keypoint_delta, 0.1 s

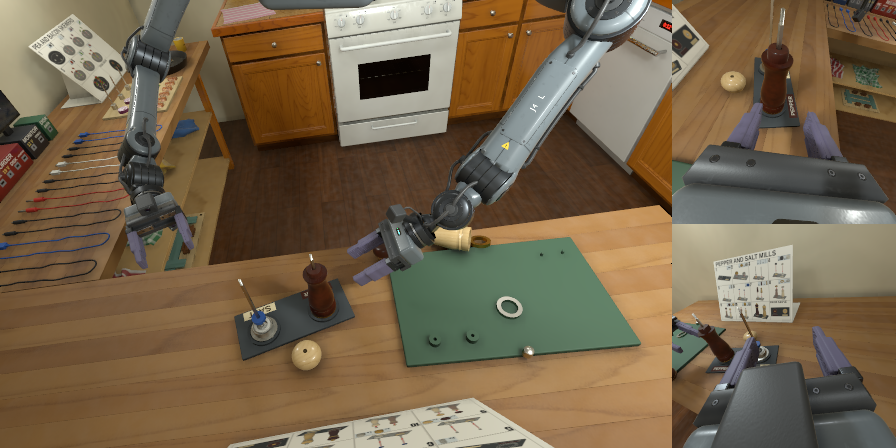R -382 499 451, 45 18 -87, -89 0 -46, 78. L -18 581 449, -85 50 -13, -14 1 99, 59. Base. Camera 686, -8 71 70, 99 11 0

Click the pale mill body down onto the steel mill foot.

R500500500500500500500500500 L498479505536546514529546513 B500500500
